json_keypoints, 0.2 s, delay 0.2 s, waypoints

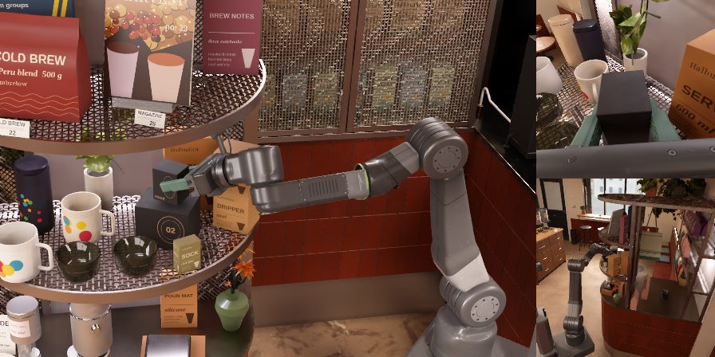R 615 411 1415, 90 13 -43, 15 -99 0, 49. Camera -358 1574 2292, 47 -73 -50, -83 -56 4
{"arm": {"points": [507.8, 395.6, 1466.0, 610.2, 445.7, 1415.0, 620.3, 377.1, 1415.0]}}

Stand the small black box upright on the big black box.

{"arm": {"points": [516.1, 396.9, 1453.8, 618.8, 445.9, 1403.1, 628.6, 379.6, 1403.2]}}
